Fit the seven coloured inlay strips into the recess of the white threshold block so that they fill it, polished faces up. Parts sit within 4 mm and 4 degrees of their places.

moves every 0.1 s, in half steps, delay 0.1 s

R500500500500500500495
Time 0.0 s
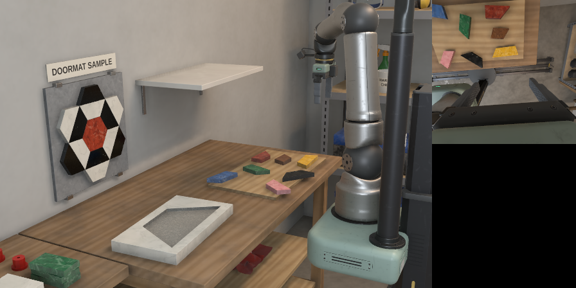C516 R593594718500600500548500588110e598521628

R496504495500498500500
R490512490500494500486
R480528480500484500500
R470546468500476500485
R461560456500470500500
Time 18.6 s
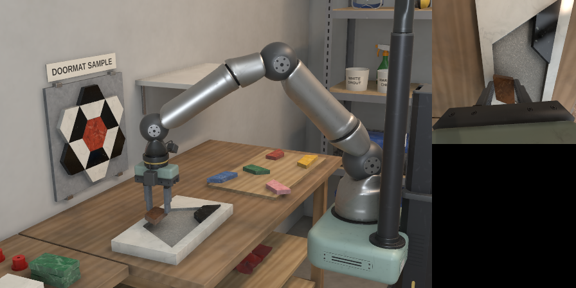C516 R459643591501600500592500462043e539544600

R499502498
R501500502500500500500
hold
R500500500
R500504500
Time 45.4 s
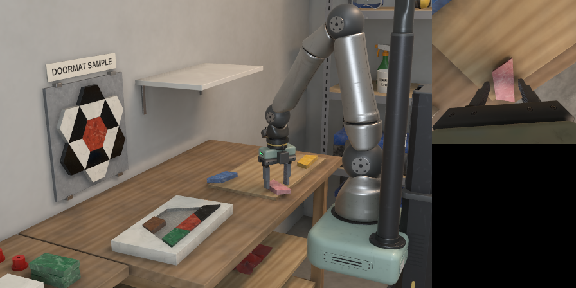C516 R547651659500600500590500543063e587521621

R500500500500500500460
R498500501500500500460
R498500501500500500460
R500500500500500500490
R500500500500500500490
R500500500500500500490
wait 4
R499488498
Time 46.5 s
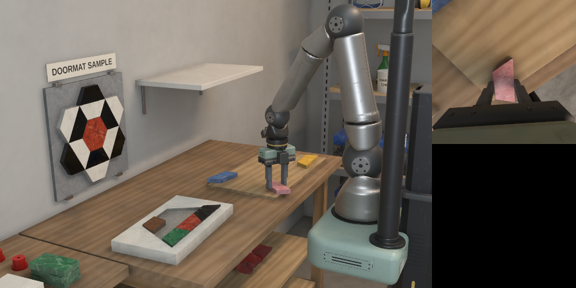C516 R546652659500600500590500543044e587521621

R494474495
R474460482
R453452468500502500500
R433452453500508500500
R419460444498514501500
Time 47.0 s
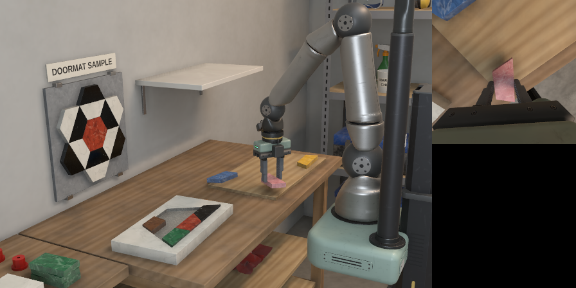C516 R541644656500600500590500543044e592520618

R411472440498520501500
R410480438500526500500
R408484437500530500500
R406488436498532501500
R407494438498532501500
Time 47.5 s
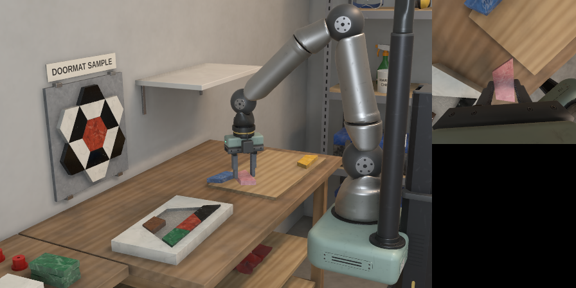C516 R517636639500600501597499523044e584521616

R407496438500530500500
R407500438500530500500
R407502435500530503500
R408506437500530503500
R410510438500532500500
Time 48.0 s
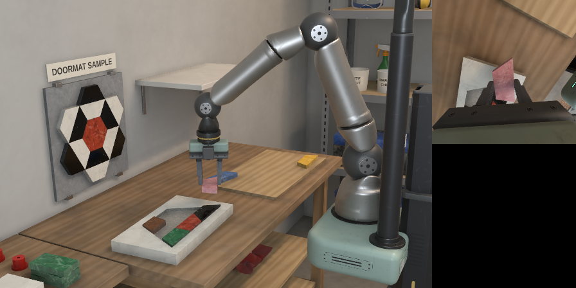C516 R491635622500600500600500494044e566526613

R412516441500532500500e428538465
R417520445501530502500
R435522454500526503500
R450526468498522501500
R471522482498516501500
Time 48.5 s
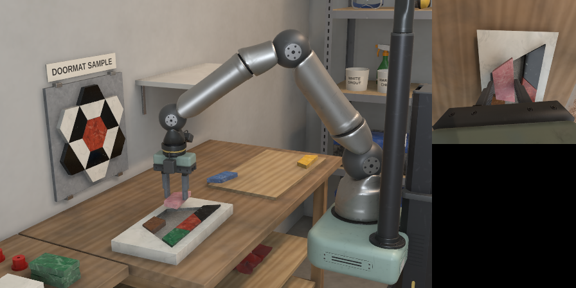C516 R469640606500600500594500466044e547537604

R487518493500510500500
R497508500501506502500
R500502500
hold
hold
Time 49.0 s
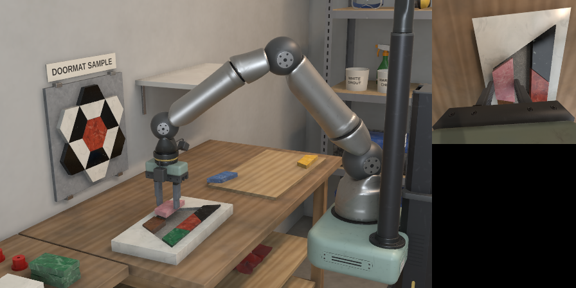C516 R464644604500600500590501457044e543540602

hold
R500502500
R500506500499498498500
R500510500
R500510500
R500510500
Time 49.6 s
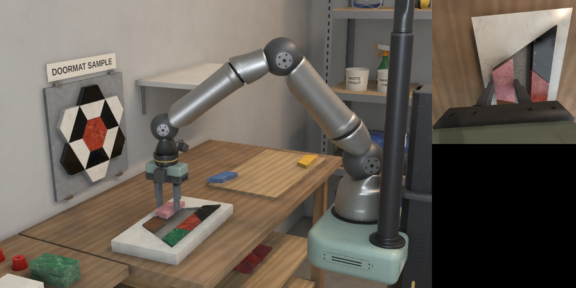C516 R464646604500600500591500458044e542541603

R500510500
R498510501
R498510501
R498508501
R498506501
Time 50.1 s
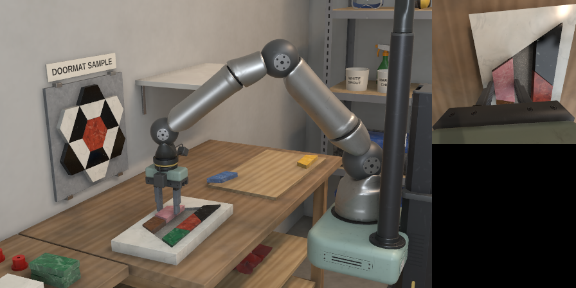C516 R464649604500600500591500458044e541542602

hold
R500500500500500500518
R500500500
hold
hold
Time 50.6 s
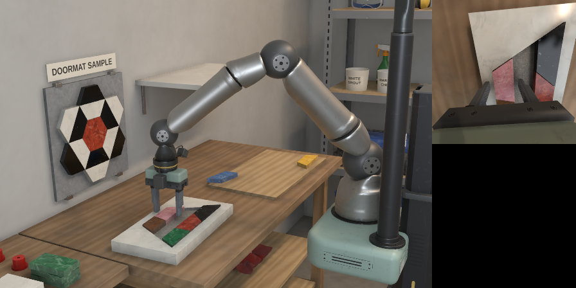C516 R464649604500600500591500458062e540542602

hold
hold
R502488503
R506476511
R520464533
R535460556500502500500
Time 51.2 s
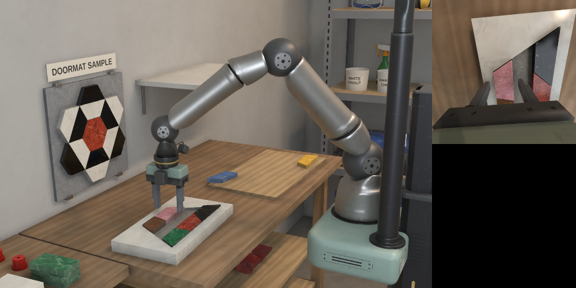C516 R465646606500600500591500458062e542541603

R548464579500504500500
R555474591500506500500
R558484599500508500500
R560490601500510500500
R558494599500512500500
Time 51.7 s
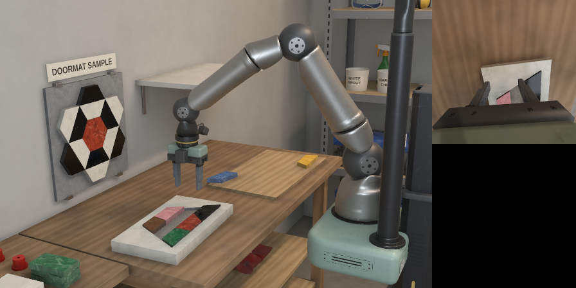C516 R479639629500600500588500453062e553533611

R560498601502512499500
R558502602502512499500
R556506603500512500500
R554508603500510500500
R551512602502510499500
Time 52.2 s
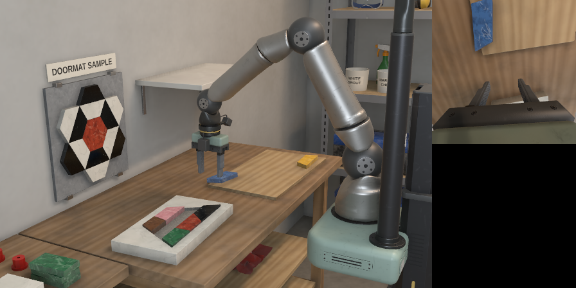C516 R495639657500600500583500444062e561529620

R547516600502512499500
R542520594500512500500
R527524578500510500500
R513524560500508500500
R504520538500506500500
